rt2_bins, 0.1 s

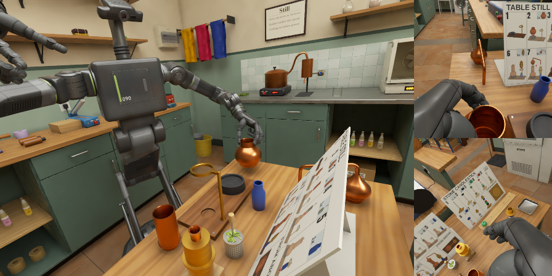R 474 -253 502, 29 72 -64, 75 -58 -31, 96, tips 15 -12 123, 21 106 124, 4 106 125, -13 107 122, -28 104 102. L 414 331 139, 31 -52 -80, -86 -50 0, 51, tips 15 -12 124, 24 -78 125, 7 -78 125, -10 -42 56, -22 -41 51. Base. Camera 992 -218 446, -81 49 -33, 55 83 -11

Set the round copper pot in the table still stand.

0 128 128 128 128 128 128 0 128 128 128 128 128 128 128 128 128 128 128 128 128 128 128 135 113 137 128 128 127 159 128 128 128 128 128 128 128 128 128 128 128 128 128 128 128 128 128 128
